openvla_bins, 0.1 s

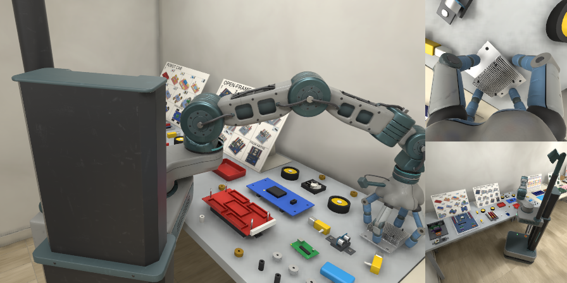R 481 241 863, -5 92 38, 81 -19 56, 94, tips 0 -56 158, 56 0 157, 0 57 157, -56 0 158. Base. Camera 558, 5 -92 -39

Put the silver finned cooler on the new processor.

128 128 128 128 128 128 136 128 130 128 127 128 128 128 127 128 129 128 128 128 128 128
